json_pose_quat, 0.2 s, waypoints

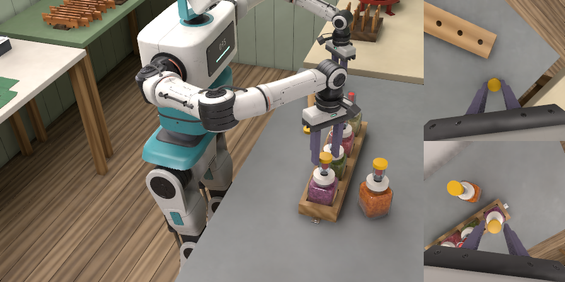R 516 -171 186, 0 0 -100, -66 -75 0, 54. L 402 510 16, 0 0 -100, -75 66 0, 37. Base. Camera 744 -1269 1096, -37 71 -61, 91 41 -8
{"right": {"position": [0.516, -0.171, 0.186], "rotation": [0.001, -0.935, 0.353, -0.001], "gripper": 0.054}, "left": {"position": [0.402, 0.510, 0.016], "rotation": [0.001, -0.414, 0.910, 0.000], "gripper": 0.037}, "base": [0.000, 0.000, 0.000]}

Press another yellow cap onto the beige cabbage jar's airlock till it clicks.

{"right": {"position": [0.516, -0.171, 0.192], "rotation": [0.001, -0.935, 0.354, -0.001]}, "left": {"position": [0.402, 0.511, 0.021], "gripper": 0.000}}
